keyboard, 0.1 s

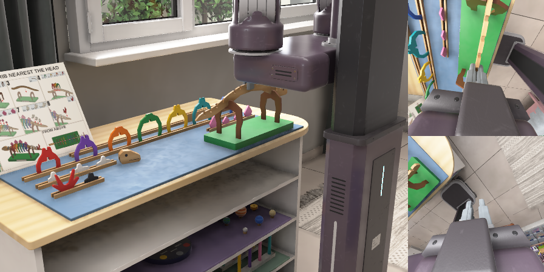R 497 272 1726, 0 100 0, 95 0 31, 16. L 141 363 1621, 0 100 1, 71 1 -70, 5. Base. Camera 1280, -1 31 95, 100 2 0

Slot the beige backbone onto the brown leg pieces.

L> f2 x5
